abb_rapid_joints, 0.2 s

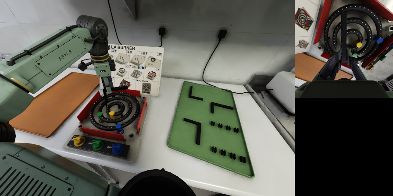R joints -91 112 71 101 -112 -102 46, 603 277 167, 3 6 -100, -88 -48 -5, 11. Torso joints 615. Base. Head 11 43. Camera 237 17 488, 72 14 -68, 20 -98 0
MoveAbsJ [-91.1,111.6,70.9,100.8,-111.8,-102.4,45.6], vmax, fine, tool0;
g_MoveTo 11.4;
Set_torso [615.1];
Set_base [0.0,0.0,0.0];
Set_head [11.4,43.0];

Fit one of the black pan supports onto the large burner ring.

MoveAbsJ [-92.6,111.8,68.8,106.0,-113.3,-103.6,23.0], vmax, fine, tool0;
g_MoveTo 0.0;
Set_torso [616.1];
Set_base [0.0,-0.2,0.0];
Set_head [11.2,43.0];
